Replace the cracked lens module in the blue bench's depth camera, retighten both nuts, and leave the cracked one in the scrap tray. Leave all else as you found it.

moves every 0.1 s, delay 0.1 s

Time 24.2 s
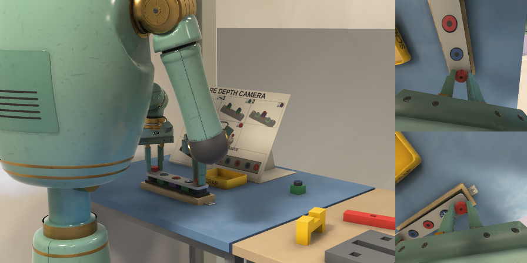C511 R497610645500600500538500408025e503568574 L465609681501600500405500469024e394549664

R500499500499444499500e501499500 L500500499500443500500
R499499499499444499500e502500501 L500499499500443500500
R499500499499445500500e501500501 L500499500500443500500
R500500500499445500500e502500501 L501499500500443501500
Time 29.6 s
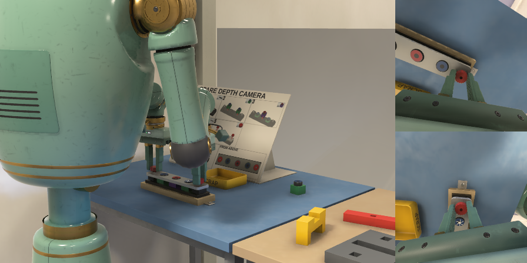C511 R497610645500600500461500408025e494570574 L465609681500600499413501549024e394546667

R499499500499446500500e521495500 L500499501501446501500
R499499500499447500500e509498501 L500499501501446501500
R499499499499447500500e501500501 L500499500501446501500
R499499499499446500500e500500501 L500499500501446501500
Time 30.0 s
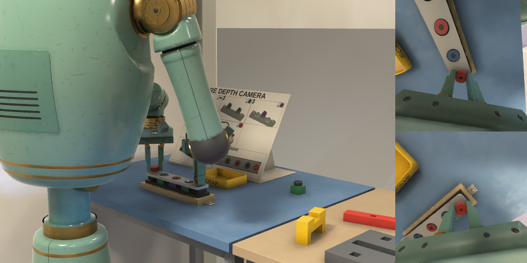C511 R497610645500600501537501407025e503568574 L465609681500600499404500474024e394548665

R499499499499446500500e501499501 L499499500501446501500
R499499499499446500500e501499501 L499499500500446501500
R499499499499446500500e501499501 L499499500500446500500
R499499499499446499500e501500501 L499499500500446500500
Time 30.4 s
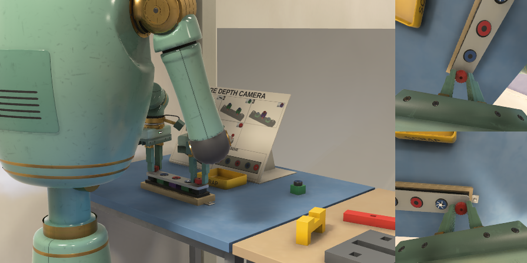C511 R497610645499600501592501460025e503567574 L465609681500600500450500413024e395550662

R500499499499446499500e501500501 L500499500500445501500
R500499499499446500500e502500501 L500499500500445501500
R500499499499447500500e499500501 L500499500500446501500
R500499499499447499500e500500501 L500499500501446500500
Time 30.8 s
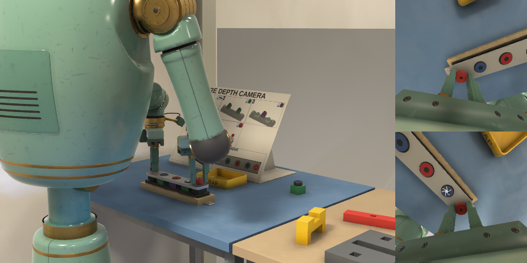C511 R497610645499600500593501536025e504567574 L465609681500600500526500403024e396552658

R500499499499446499500e501499501 L500499500501446500500
R500499499499446500500e501499500 L500499500501446500500
R500499499499446500500e502499501 L500499500500446501500
R500499499499446500500e504499501 L500499500501446501500
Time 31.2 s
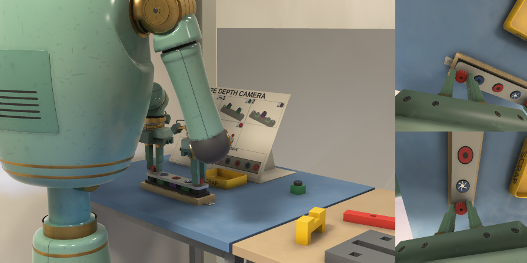C511 R496610645500600500541500591025e504567574 L465609681500600500586500449024e398555653

R500499500499449500510 L500500499501449500511
R500499500499467500500 L500500499501468500500
L500500499500488500500
hold
